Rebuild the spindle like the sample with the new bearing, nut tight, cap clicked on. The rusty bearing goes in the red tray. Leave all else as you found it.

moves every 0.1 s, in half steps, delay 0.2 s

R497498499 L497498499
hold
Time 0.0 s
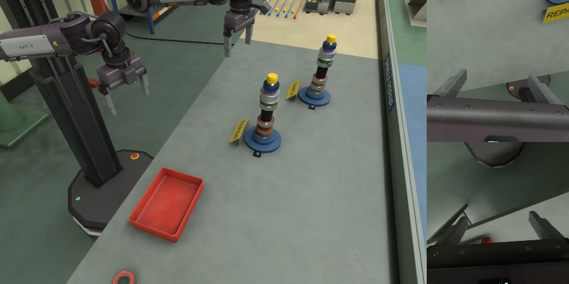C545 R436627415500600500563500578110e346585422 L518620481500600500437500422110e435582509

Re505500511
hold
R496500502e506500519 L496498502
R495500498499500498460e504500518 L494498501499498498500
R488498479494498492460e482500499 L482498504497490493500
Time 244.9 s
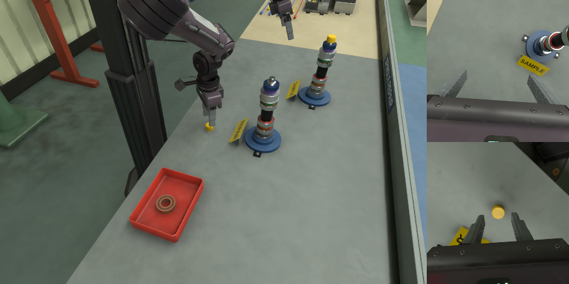C545 R493657430500600500466500594047e472543372 L568619514534594501502500400110e467583529

R499530502500500498460e502516514
R498518500500500498460
R498508500500500500460
hold
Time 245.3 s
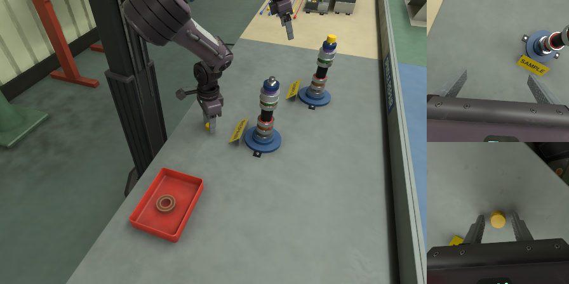C545 R493665430500600500466500594047e473547375 L568619515534594501502500400110e466583529

R500498500500500500464
R500498500
hold
hold
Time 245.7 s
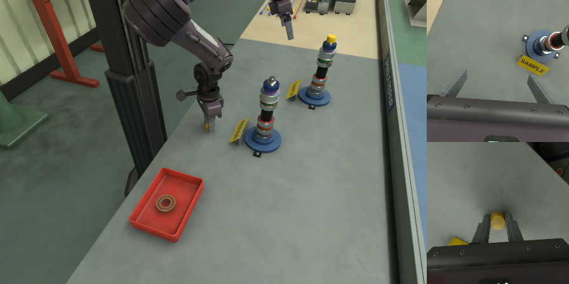C545 R493666430500600500466500594027e473548376 L568619514534594501502500400110e466583529

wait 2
R505480497
R516456492
R525434485
R532418481e508450475
R535410483e513442478
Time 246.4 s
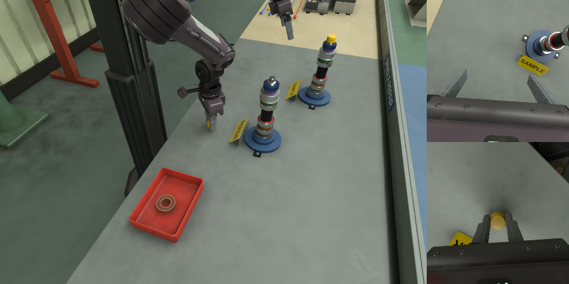C545 R495661429500600500466500594027e473545374 L568619515534594501502500400110e466583529

R535408485e510444481
R532408488e506446482
R528408489e504448484
R527406491e505446486
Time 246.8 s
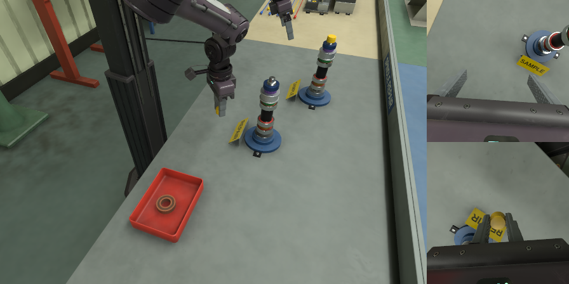C545 R503642426500600500466500594027e474533369 L568619514534594501502500400110e466583529

R527404493e506446490
R529406493e504448493
R535410493e510436499
R550424487e519434510
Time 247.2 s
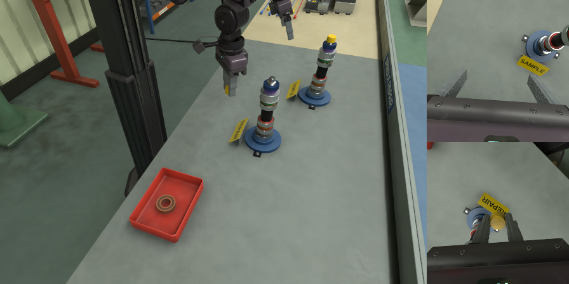C545 R509624424500600500466500594027e475521366 L568619514534594501502500400110e466583529

R567442481e518452514
R581468477e524462523
R584490472e531468531
R569500478e525482527
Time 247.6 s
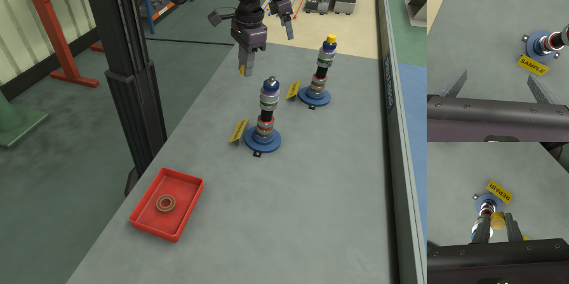C545 R521604420500600500466500594027e478509367 L568619515534594501502500400110e467583529

R544504485
R518502491
hold
hold
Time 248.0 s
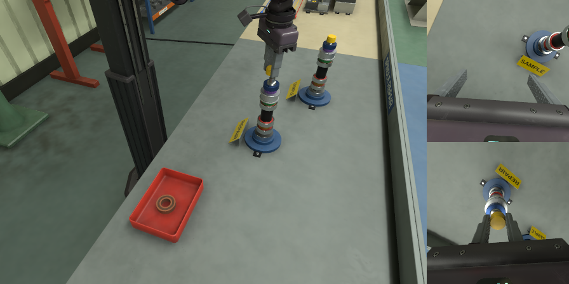C545 R536604416499600500466500594027e484505373 L568619515534594501502500400110e467583530

R496500501
hold
hold
R496508499
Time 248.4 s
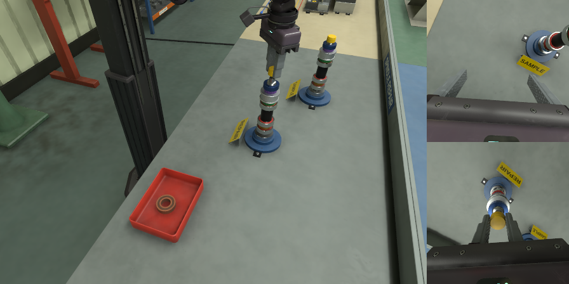C545 R537604415500600500466500594027e484505373 L568619515534594501502500400110e466583530

R494518500
R494520500
R496514499
R496510499
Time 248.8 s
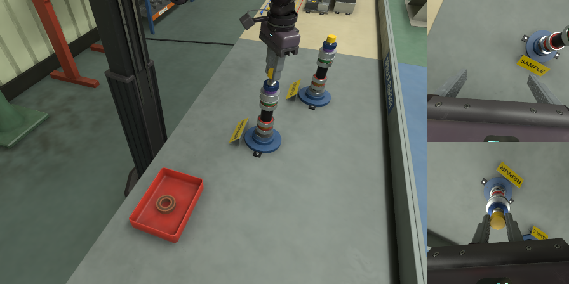C545 R537605415500600500466500594027e484506373 L568619515534594501502500400110e467583530

hold
hold
hold
R496508499
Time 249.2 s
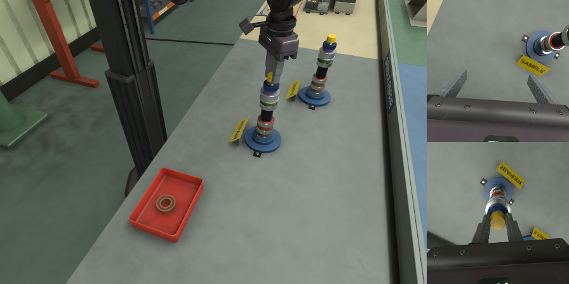C545 R537608415500600500466500594027e484507373 L568619515534594501502500400110e467583530

R496516499
R496520499
R495524497
R495526497
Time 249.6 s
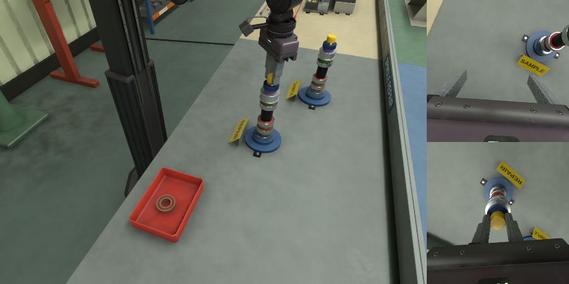C545 R537609415500600500466500594027e484508374 L568619515534594501502500400110e467583530

hold
hold
hold
R495514497
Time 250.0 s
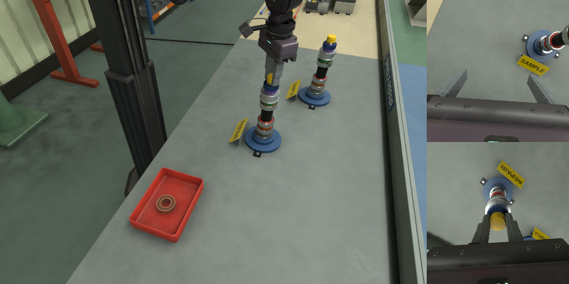C545 R537610415500600500465500594027e485509374 L568619515534594501502500400110e467583530

R495506497
R495500497
R495496497
R495494497
hold
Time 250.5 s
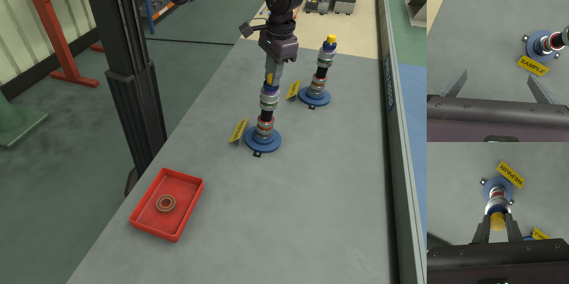C545 R537610415500600500466500594026e484509374 L568619515534594501502500400110e467584530

hold
R496498499500500500500
hold
hold
hold
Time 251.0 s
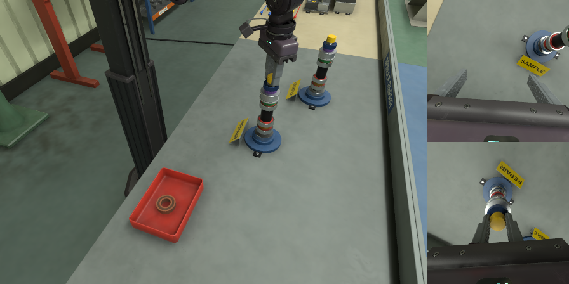C545 R537610415500600501466499594026e484509373 L568619515534594501502500400110e467583530

hold
hold
hold
hold
R496498499500500500522
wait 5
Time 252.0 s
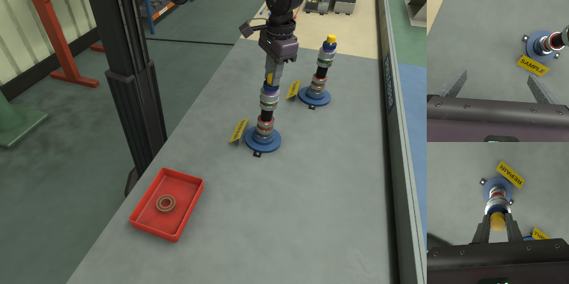C545 R536610415500600501466499594033e484509373 L568619515534594501502500400110e466583530

R500494500
R500472500
R494448501498500500516
R480440511e493460496
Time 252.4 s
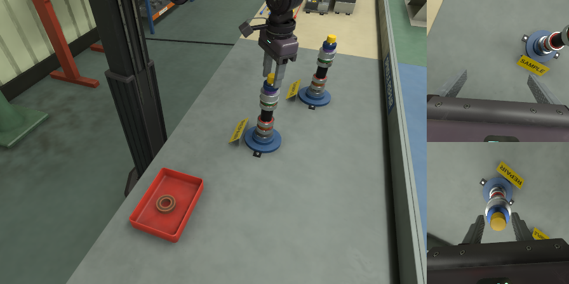C545 R536609415500600501466499594048e484509373 L568619514534594501502500400110e467583530

R463448524e491454496
R440464540e488464493
R421480553e490482492
R416488559e495488495
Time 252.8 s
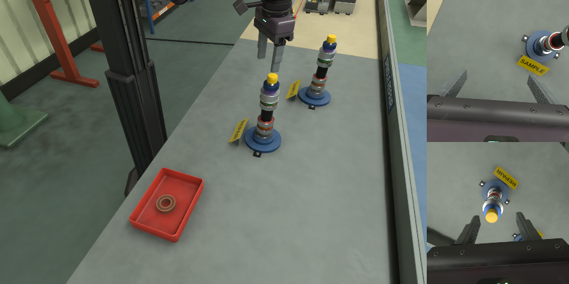C545 R533598418500600500466500594064e482500372 L568619514534594501502500400110e466583530

R419490556500500500500e501478506
R437492543e504478509
R455494528e503492505
R477496514e503500503
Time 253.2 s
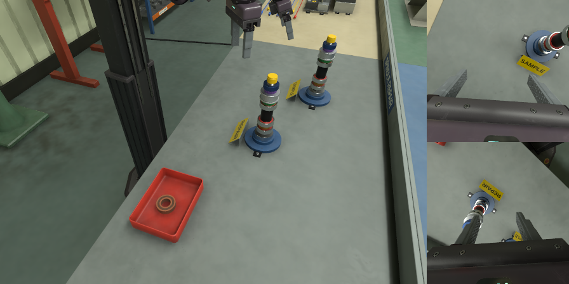C545 R514594431501600500466501594064e481496372 L568619515534594501502500400110e467584530

hold
hold
R498500499
hold
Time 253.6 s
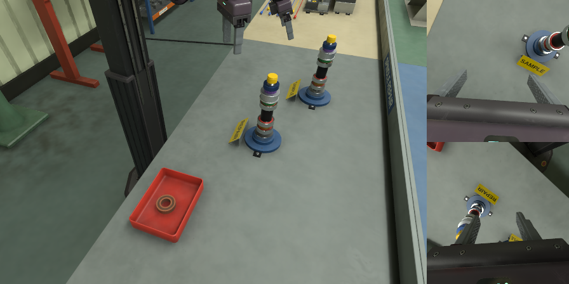C545 R510594434500600500466500594064e482495373 L568619515534594501502500400110e467583530

hold
hold
hold
hold
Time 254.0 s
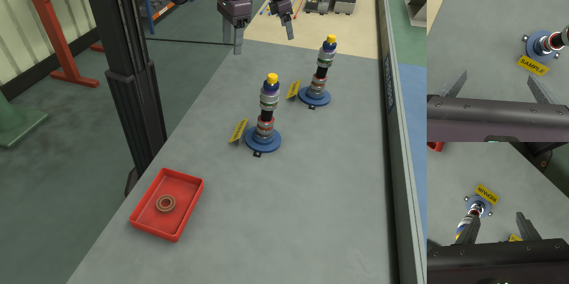C545 R510594434500600500466500594064e482495373 L568619515534594501502500400110e467583530

hold
hold
hold
hold
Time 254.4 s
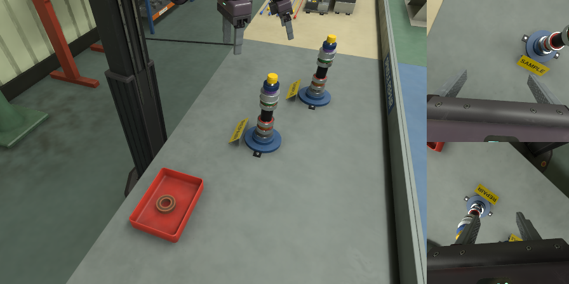C545 R510594434500600500466500594064e482495373 L568619515534594501502500400110e467583530

done
